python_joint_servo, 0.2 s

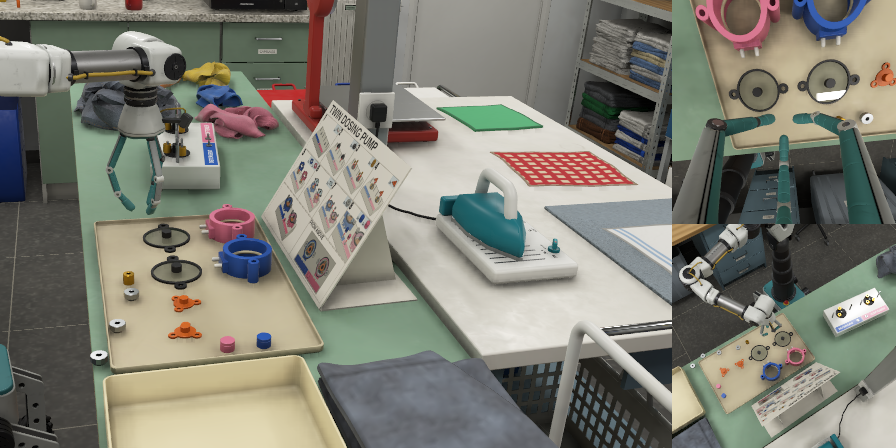R joints 75 86 -80 109 -93 85 -22, 396 -415 104, 0 0 -100, -70 -71 0, 32, tips 0 -22 200, 19 11 200, -19 11 200. Torso joints 414. Base. Camera 61 -1924 752, 41 82 -40, 91 -42 7
arm.servo_j([1.314, 1.493, -1.405, 1.909, -1.630, 1.481, -0.377])
arm.gripper.move(0.032)
arm.move_thumb(0.000, -0.022, 0.200)
arm.move_index(0.019, 0.011, 0.200)
arm.move_middle(-0.019, 0.011, 0.200)
torso.move(0.414)
base.move(0.000, 0.000, 0.000)

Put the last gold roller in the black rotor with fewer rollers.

arm.servo_j([1.258, 1.624, -1.428, 1.872, -1.617, 1.392, -0.540])
arm.move_middle(-0.019, 0.012, 0.200)
